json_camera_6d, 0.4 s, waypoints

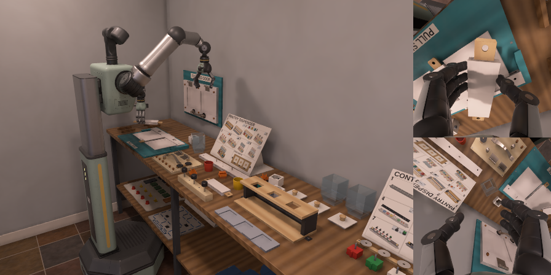R -14 -332 2033, -1 95 32, -96 -9 25, 69, tips 0 -44 145, 23 43 146, 0 42 147, -23 43 147. L -497 -133 2456, 0 95 32, 4 -32 95, 49, tips 0 34 144, 23 -32 147, 0 -32 146, -23 -33 147. Base. Camera 1619, 0 -95 -32
{"right": {"position": [-0.014, -0.332, 2.033], "rotation": [-0.263, 0.306, -0.915, -0.965, -0.092, 0.246], "gripper": 0.069, "thumb": [0.000, -0.044, 0.145], "index": [0.023, 0.043, 0.146], "middle": [0.000, 0.042, 0.147], "ring": [-0.023, 0.043, 0.147]}, "left": {"position": [-0.497, -0.133, 2.456], "rotation": [-0.999, -0.016, 0.040, 0.043, -0.315, 0.948], "gripper": 0.049, "thumb": [0.000, 0.034, 0.144], "index": [0.023, -0.032, 0.147], "middle": [0.000, -0.032, 0.146], "ring": [-0.023, -0.033, 0.147]}, "base": [0.000, 0.000, 0.000]}

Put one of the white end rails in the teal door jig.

{"right": {"position": [-0.014, -0.332, 2.033], "rotation": [-0.263, 0.306, -0.915, -0.965, -0.092, 0.247], "gripper": 0.068, "thumb": [0.000, -0.044, 0.145], "index": [0.023, 0.043, 0.146], "middle": [0.000, 0.042, 0.147], "ring": [-0.023, 0.042, 0.147]}, "left": {"position": [-0.613, -0.128, 2.443], "rotation": [-0.921, 0.119, -0.372, -0.391, -0.291, 0.873], "gripper": 0.034, "thumb": [0.000, 0.007, 0.136], "index": [0.023, -0.017, 0.144], "middle": [0.000, -0.018, 0.143], "ring": [-0.023, -0.018, 0.144]}, "base": [0.000, 0.000, 0.000]}
